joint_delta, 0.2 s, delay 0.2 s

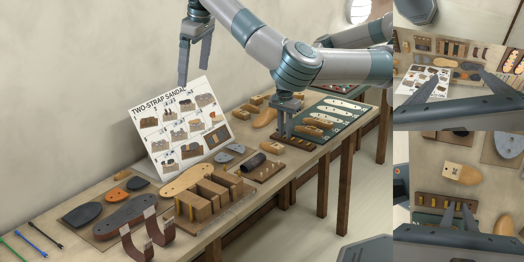R joints 64 25 -86 106 -115 89 7, 523 -66 17, 0 0 -100, 96 -29 0, 23. L joints 115 60 -84 82 -85 108 -157, 623 501 489, 20 0 -98, 0 100 0, 128. Torso joints 749. Base. Camera -21 1701 1001, 42 -78 -46, -89 -44 -8

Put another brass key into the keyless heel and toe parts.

R499502501503500498500477
